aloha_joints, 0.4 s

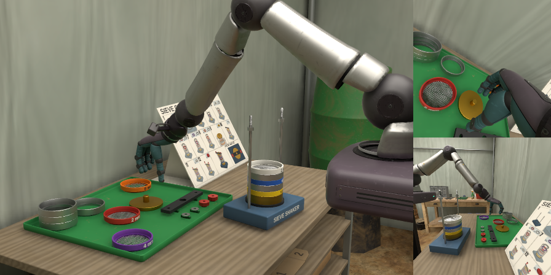R joints -7 57 -18 85 -34 -10 49, 720 -56 132, 17 -2 -98, 97 -17 18, 61, tips 15 -9 124, 21 66 125, 4 68 125, -12 67 122, -28 73 109. Torso joints 775. Base. Camera -113 1058 551, 48 -84 -23, -87 -50 0
[-0.119, 1.000, -0.311, 1.484, -0.589, -0.170, 0.863, 0.63, 0.015, -0.009, 0.124, 0.021, 0.066, 0.125, 0.004, 0.068, 0.125, -0.012, 0.067, 0.122, -0.028, 0.073, 0.109, 0.775, 0.000, 0.000, 0.000]

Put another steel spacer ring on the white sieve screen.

[-0.276, 1.302, -0.441, 1.099, -0.380, -0.077, 0.913, 0.44, 0.015, 0.009, 0.124, 0.021, 0.064, 0.125, 0.004, 0.065, 0.125, -0.012, 0.065, 0.122, -0.027, 0.068, 0.109, 0.775, 0.000, 0.000, 0.000]
